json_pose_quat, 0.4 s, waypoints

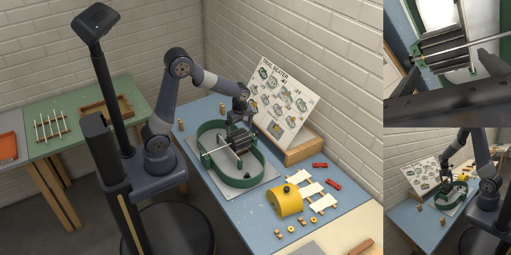R 463 -47 168, 0 0 -100, -100 -1 0, 110. Base. Camera -162 -988 1212, 28 69 -67, 90 -43 -7
{"arm": {"position": [0.463, -0.047, 0.168], "rotation": [0.001, -0.712, 0.702, -0.001], "gripper": 0.110}, "base": [0.000, 0.000, 0.000]}

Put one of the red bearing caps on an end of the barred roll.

{"arm": {"position": [0.463, -0.046, 0.190], "rotation": [0.000, -0.712, 0.702, 0.000]}}
